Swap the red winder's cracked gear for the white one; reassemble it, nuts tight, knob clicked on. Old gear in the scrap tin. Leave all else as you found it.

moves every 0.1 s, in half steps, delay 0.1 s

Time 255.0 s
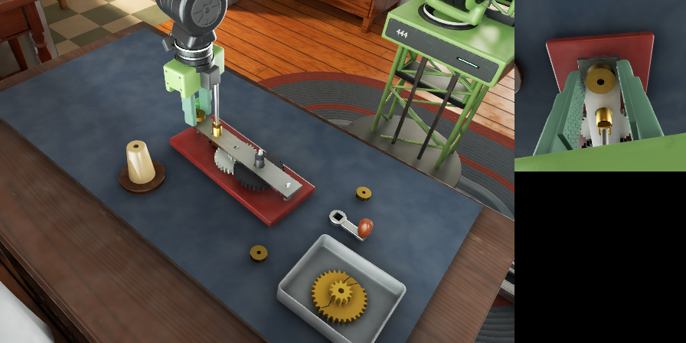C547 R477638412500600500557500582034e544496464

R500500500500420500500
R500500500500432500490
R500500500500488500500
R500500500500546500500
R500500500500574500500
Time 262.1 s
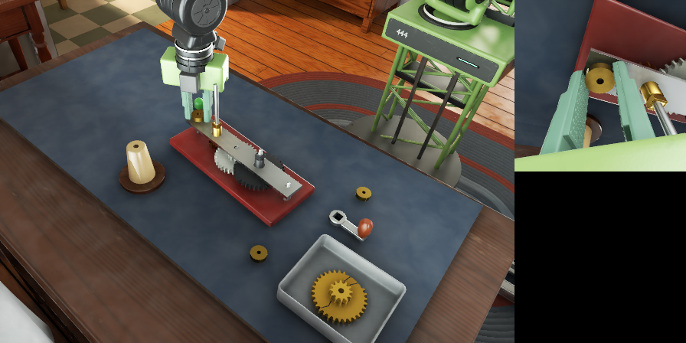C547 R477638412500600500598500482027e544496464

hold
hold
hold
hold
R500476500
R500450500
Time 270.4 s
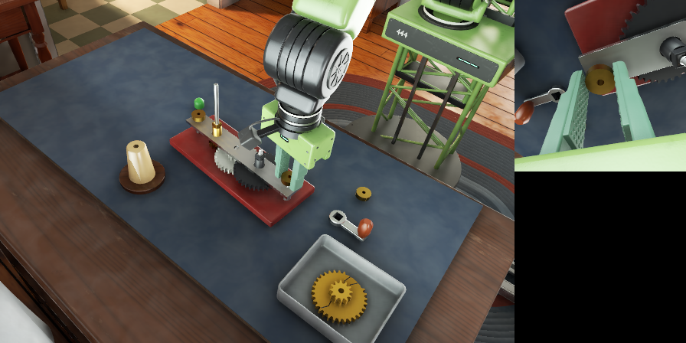C547 R519636370500600500436500577027e570495439

R500508500
R500504500
hold
hold
R500502500500534500500
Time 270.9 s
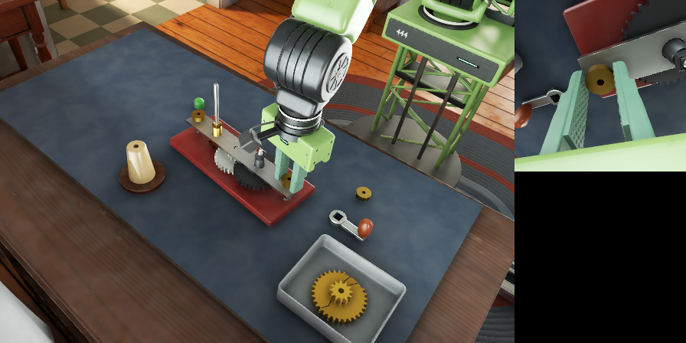C547 R519637370500600500436500577027e570496439

R500502500500568500500
R500502500500580500500
R500502500500582500500
R500502500500582500500
R500502500500582500500
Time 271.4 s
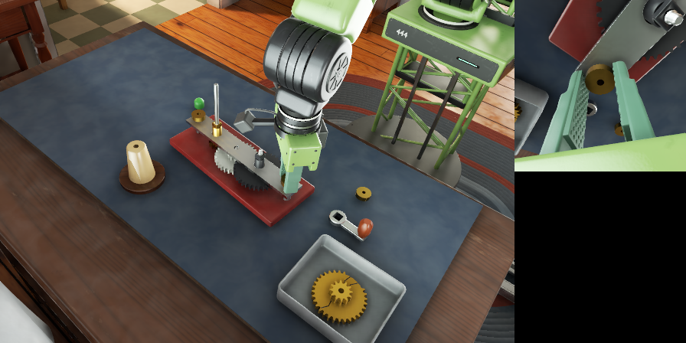C547 R519637370500600500493500600027e570496439

R500502500500582500500
R500502500500582500500
R500502498500582500500
R500502498500582500500
R500502498500582500500
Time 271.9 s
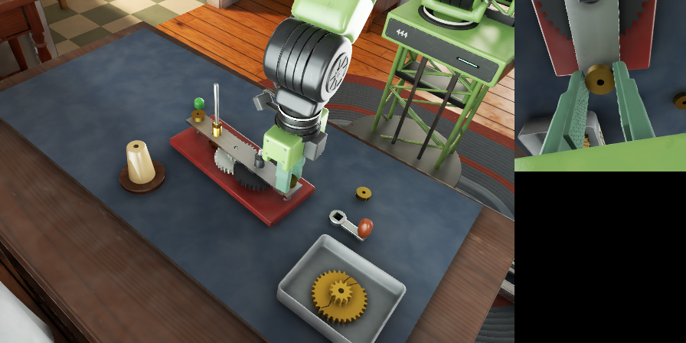C547 R519637370500600500565500576027e570496439

R498502498500582500500
R498502498500582500500
R498502498500582500500
R498502498500582500500
R498502498500582500500
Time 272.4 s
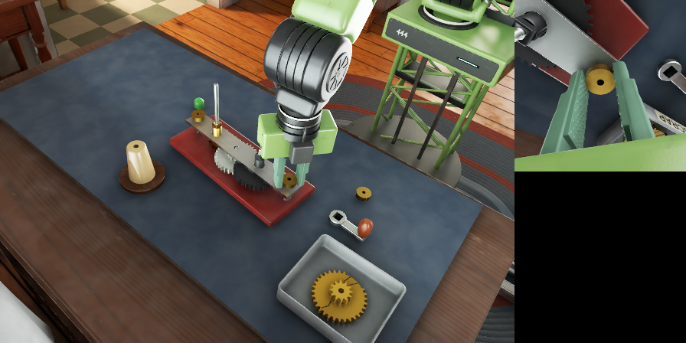C547 R520637370500600500600500509027e570496439

R498502498500580500500
R498502498500580500500
R498502498500582500500
R498502498500582500500
R498502498500582500500
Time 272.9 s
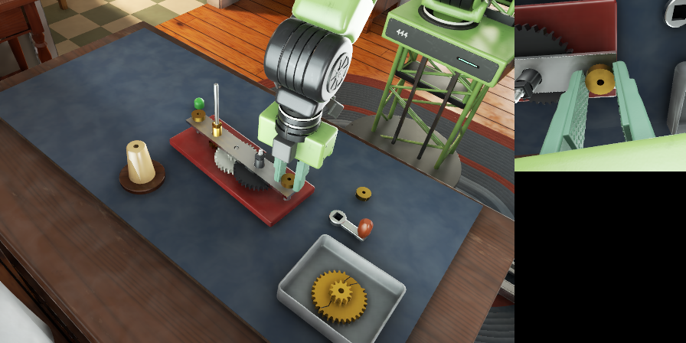C547 R520637370500600500578500438027e570496439

R498502498500582500500
R498502498500582500500
R496502497500582500500
R496502499500582500500
R496502499500580500500
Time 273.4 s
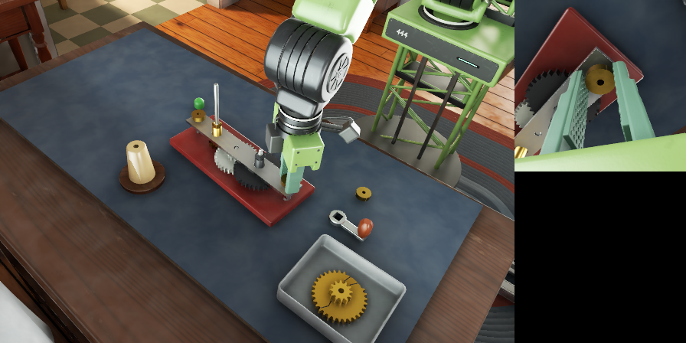C547 R520637370500600500512500401027e570496439

R498502500500580500500
R498502500500582500500
R498502500500582500500
R498502500500582500500
R498502500500582500500
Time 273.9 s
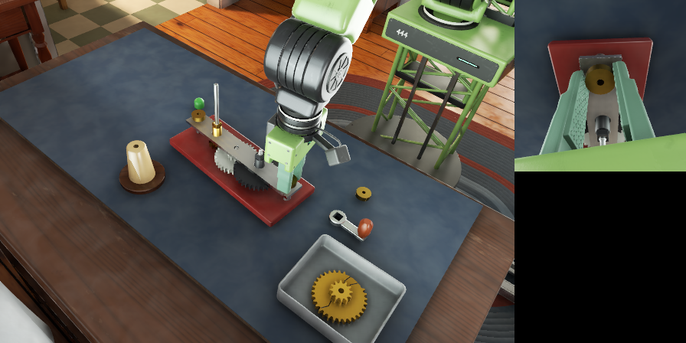C547 R520637370500600500446500416027e570496439

R498502500500582500500
R498502500500580500500
R498502500500580500500
R498502502500582500500
R498502502500582500500
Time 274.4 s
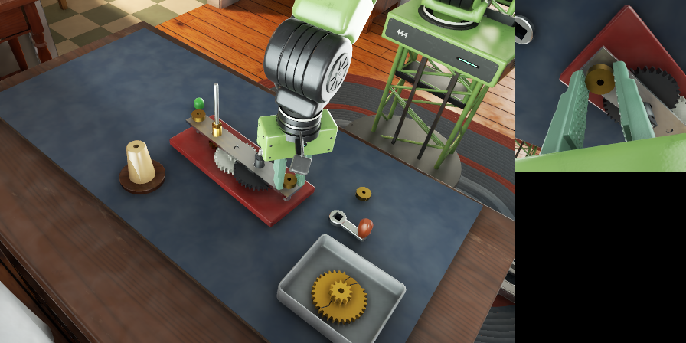C547 R520637370500600500401500484027e570496439

R498502500500582500500
R498502500500556500510
R498502500500494500507
R500502500500440500500
R500498500500420500500
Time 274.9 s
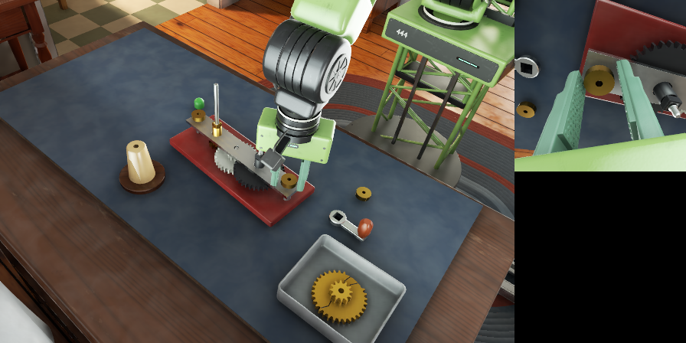C547 R519638370500600500402500518034e570496439

R500498500500418500500
R500500500500418500500
R500500500500418500500
R500500500500418500500
R500500500500418500500
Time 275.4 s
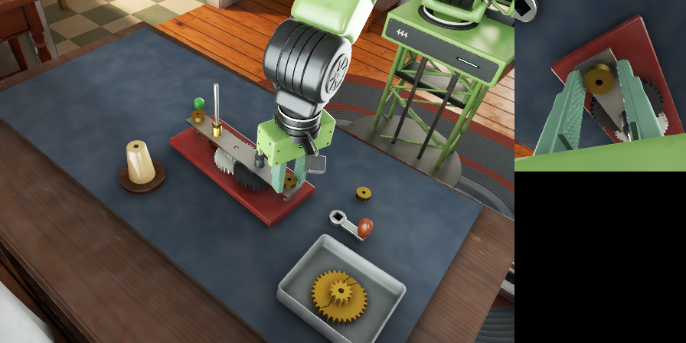C547 R519637370500600500417500444034e570496439

R500500500500418500500
R500500500500418500500
R500500500500418500500
R500500500500420500500
R500500500500420500500
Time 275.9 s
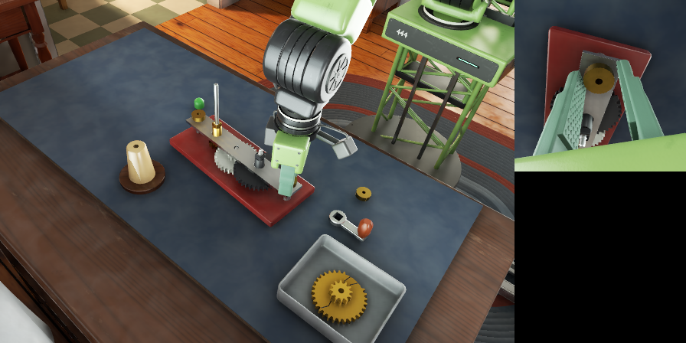C547 R519637370500600500480500402034e570496439

R500500500500418500500
R500500500500418500500
R500500500500418500500
R500500500500418500500
R500500500500418500500
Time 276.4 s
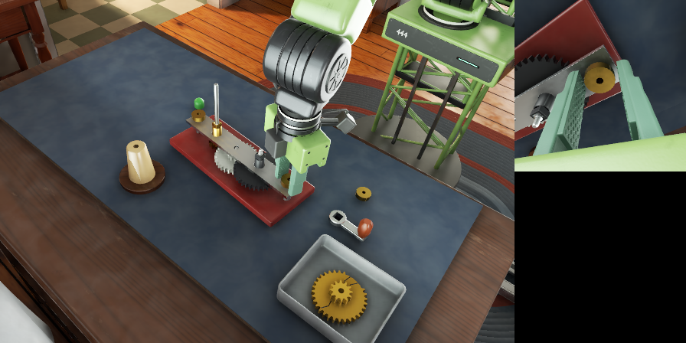C547 R519637370500600500554500416034e570496439

R500500500500420500500
R500500500500420500500
R500500500500418500500
R500500500500418500500
R500500500500418500500
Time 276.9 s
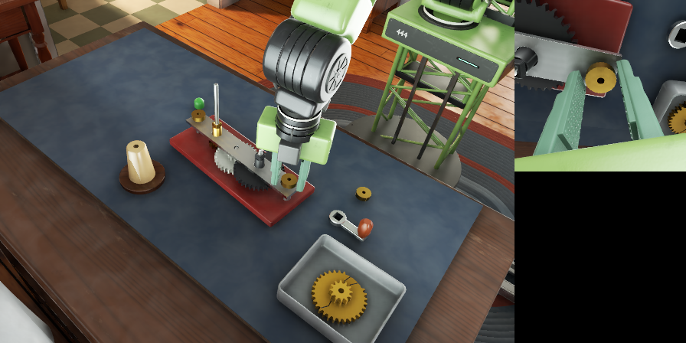C547 R519637370500600500597500477034e570496439

R500500500500418500500
R500500500500418500500
R500500500500418500500
R500500500500420500500
R500500500500420500500
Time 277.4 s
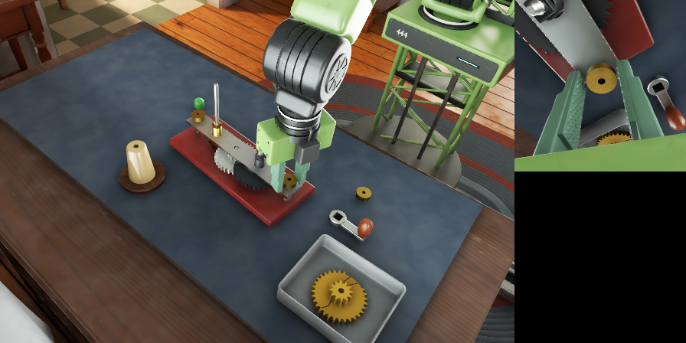C547 R519637370500600500589500545034e570496439

R500500500500418500500
R500500500500418500500
R500500500500418500500
R500500500500418500500
R500500500500418500500
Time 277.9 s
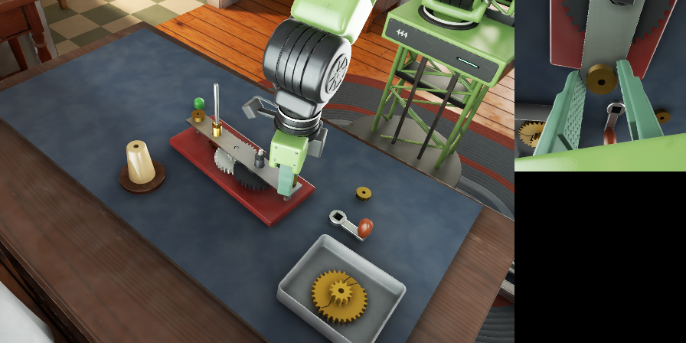C547 R519637370500600500525500597034e570496438

R500500500500418500500
R500500500500456500490
R500500500500522500500
R500500500500566500500
R500500500500580500500
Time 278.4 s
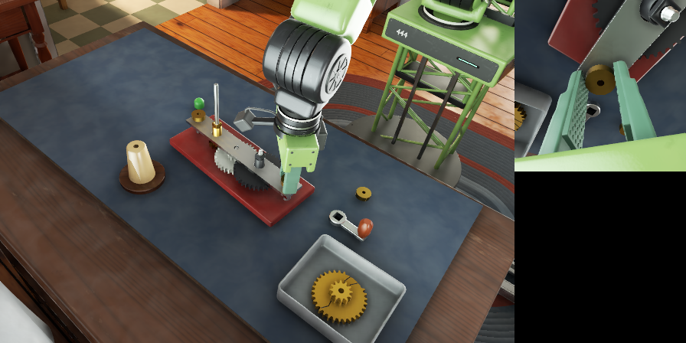C547 R519637370500600500499500600028e570496438

R500500500500584500500
R500500498500584500494
R500500498500582500500
R500498498500582500500
R500498498500582500500
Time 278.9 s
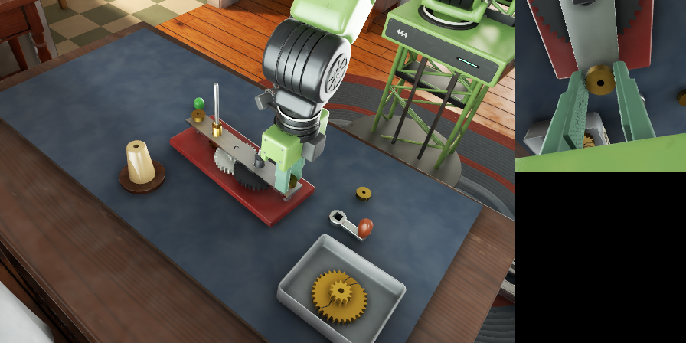C547 R519637370500600500569499573027e570496439

R500498498500582502500
R498498498500582500500
R498498498500582500500
R499498496500582500500
R499498496500582500500
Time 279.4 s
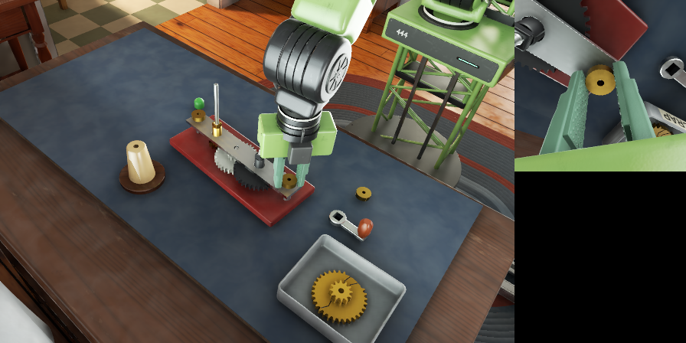C547 R520637370500600501600500504027e570496439

R499498496498582502500
R499498496498582502500
R496498497500582502500
R496498497500580500500
R496498497500580500500
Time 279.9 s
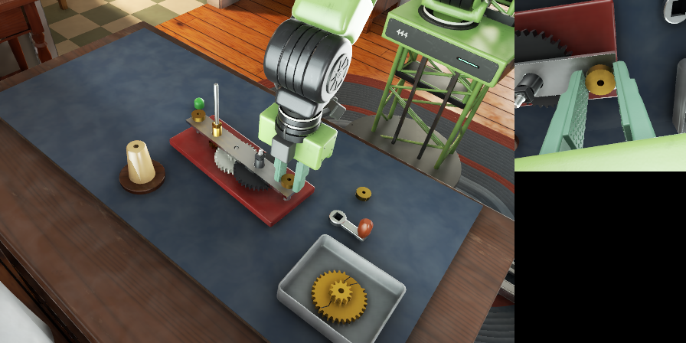C547 R520638370500600500574500433027e570496439

R496498497500582502500
R496500497500582502500
R496500497500582502500
R496500497500582502500
R496500499500582502500
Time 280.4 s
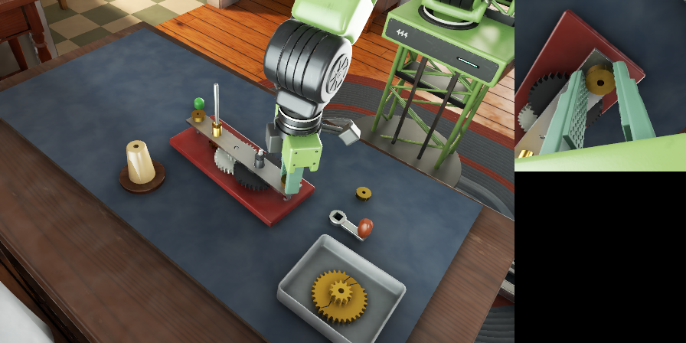C547 R520638370501600500507500400027e570496438

R496498499500582500500
R496498499500582500500
R496498499500582502500
R496498499502582502500
R496498499500582500500
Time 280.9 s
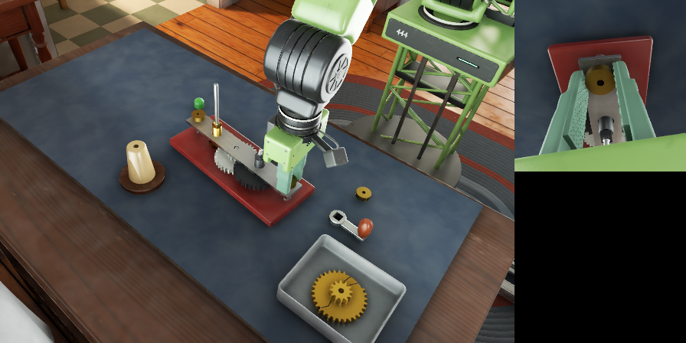C547 R520638370501600500442500419027e570496439

R498500500500582500500
R498500502500582500500
R498500502502582500500
R498500502502582500500
R498498502500582500500
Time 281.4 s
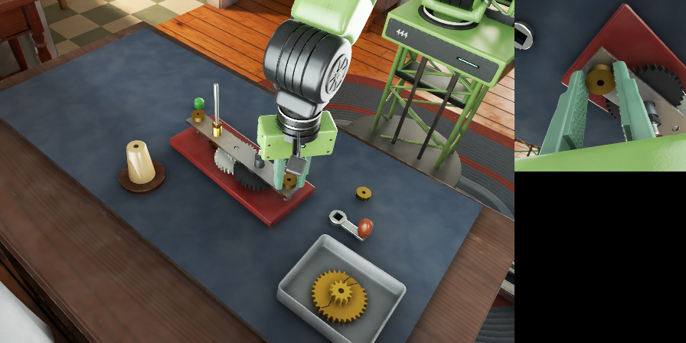C547 R520638370500600500400500490027e570496438

R498498502500580500500
R498498502502556500500
R500498502500524500500
hold
hold
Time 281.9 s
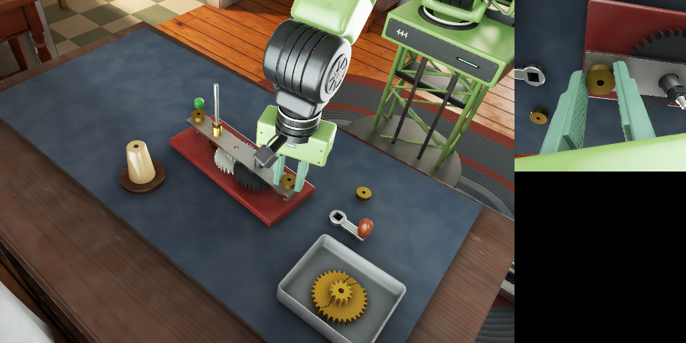C547 R519638370500600499408501538027e570496439

R500500500500500500500
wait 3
R500500502502464500510
R500500502502430500506
R498498502500418500500
R498498500498418500500
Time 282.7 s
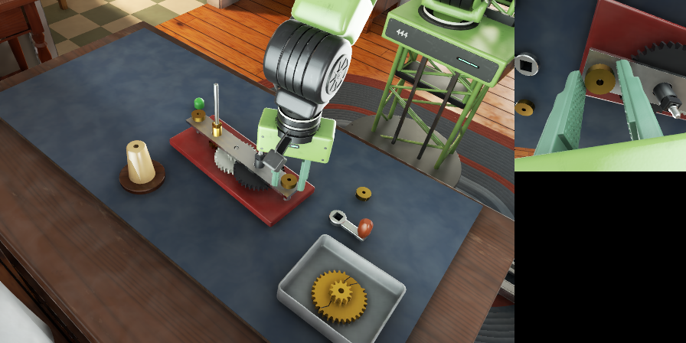C547 R519638370500600500402500522033e570496438

R500500500500418500500
R500502500500418500500
R500500500500418500500
R500500500500420500500
R502500498500420500500
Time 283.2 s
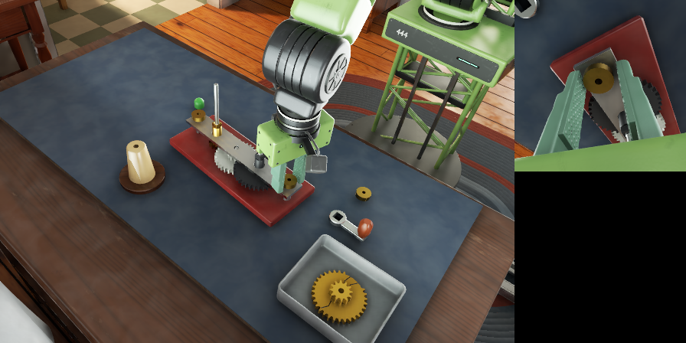C547 R519638370500600500419500441033e570496439

R500500500500418500500
R500500500500418500500
R500500500500418500500
R500500500500418500500
R500498500500418500500
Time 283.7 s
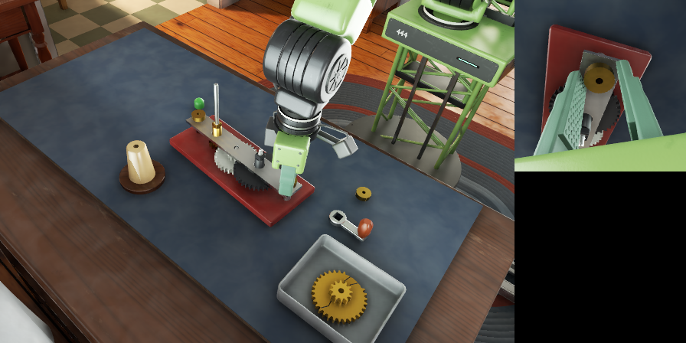C547 R519638370500600500483500401033e570496438

R500500500500420500500
R500502500500420500500
R500500500500418500500
R500500500500418500500
R500500500500418500500
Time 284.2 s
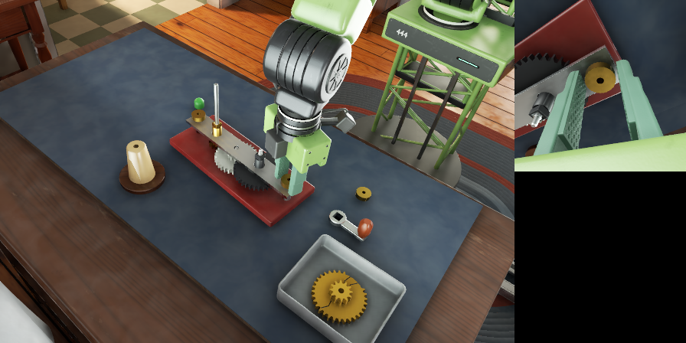C547 R519638370500600500557500418033e570496439

R500500500500418500500
R500500500500418500500
R500500500500418500500
R500500500500420500500
R500500500500420500500
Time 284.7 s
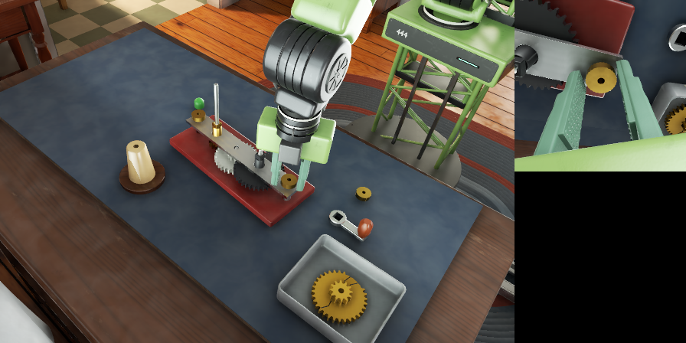C547 R519637370500600500598500481033e570496439

R500500500500418500500
R500500500500418500500
R500500500500418500500
R500500500500418500500
R500500500500418500500
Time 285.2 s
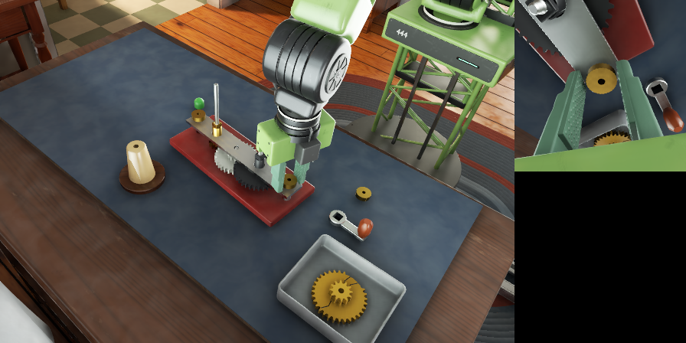C547 R519637370500600500584500554033e570496439

R500500500500418500500
R500500500500420500500
R500500500500420500500
R500500500500418500500
R500500500500418500500
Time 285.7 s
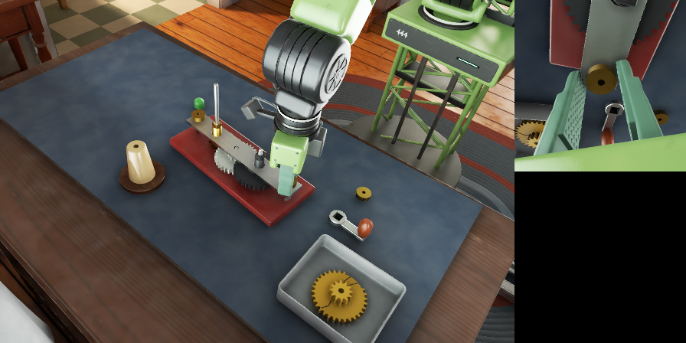C547 R519638370500600500523500597033e570496438

R500500500500438500491
R500500500500500500500
R500500500500556500500
R500500500500580500494
R500500500500582500500
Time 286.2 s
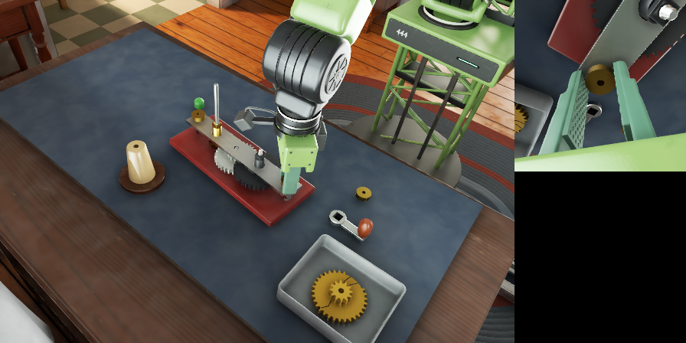C547 R519638370500600500501500600028e570496438

R500500500500582500500
R500500498500582500500
R500500498500582500500
R500500498500582500500
R498500498500582500500
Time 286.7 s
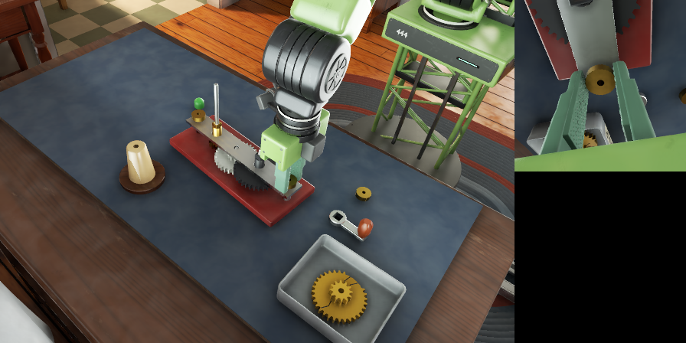C547 R519638370500600500571500570027e570496439

R498500498500582500500
R498500498500582500500
R498500498500582500500
R498500498500582500500
R498500498500582500500
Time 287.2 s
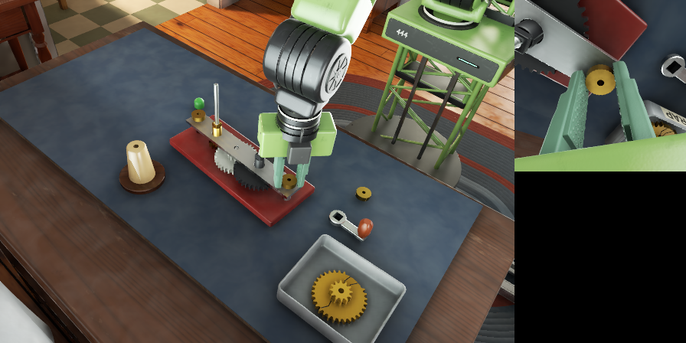C547 R520638370500600500600500501027e570496439

R498500498500580500500
R496500497500580500500
R496500497500582500500
R496500497500582502500
R496500497500582502500
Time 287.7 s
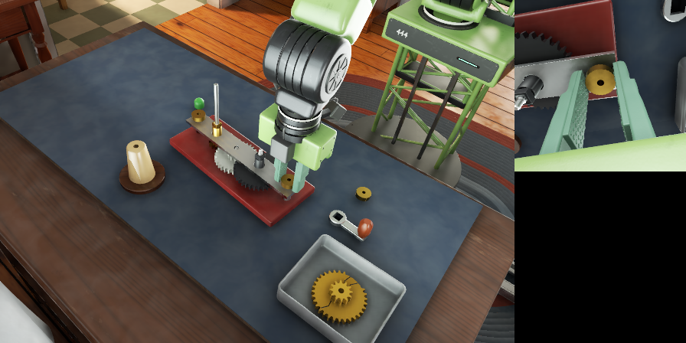C547 R520638370501600500573500431027e570496438

R496500497500582502500
R496500499500582502500
R496500499500582500500
R496500499500582500500
R496500499500582502500
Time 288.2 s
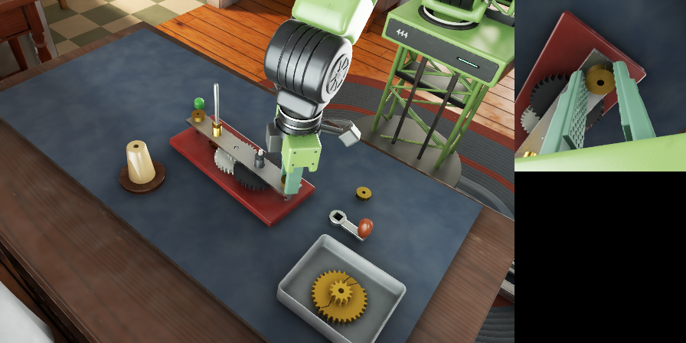C547 R520638370500600500512500401027e570496438

R496500499502582502500
R496500499500582500500
R496500501500582500500
R496500501500580500500
R496500501502580500500
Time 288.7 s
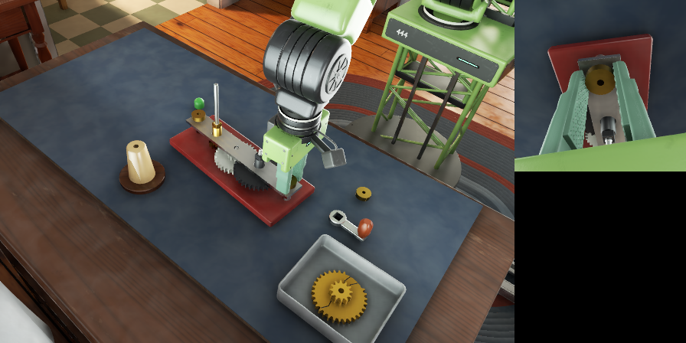C547 R520638370501600500433500426027e570496438

R498500502502582500500
R498500502500582500500
R498500502500582500500
R498500502502582500500
R498500502502582500500
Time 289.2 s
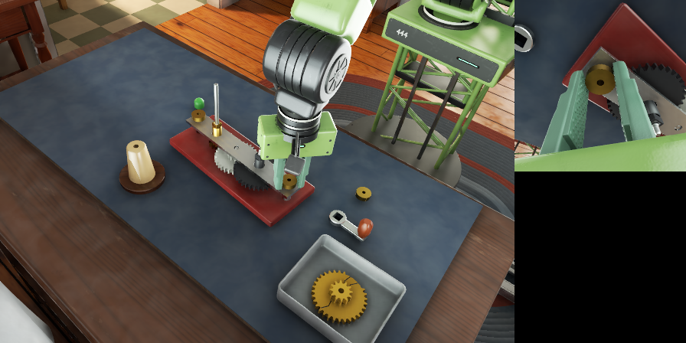C547 R520638370501600499400501493027e570496439

R498500502500550500510
R498500502500486500506
R498500502500438500500
R500500500500420500500
R500500500500416502500
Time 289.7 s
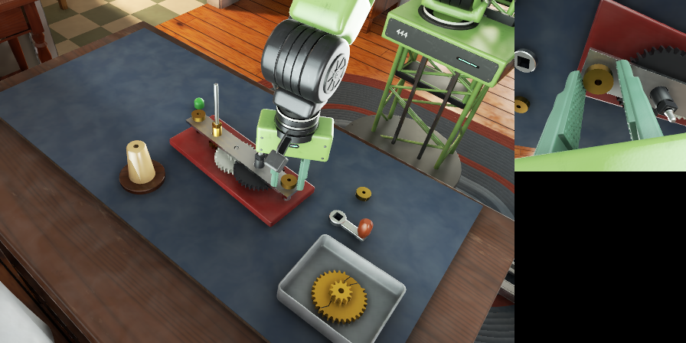C547 R519638370501600500400501509033e569496439

R500500500500418502500
R502500500500418500500
R500500500500418500500
R500500500500418500500
R500500500500418500500
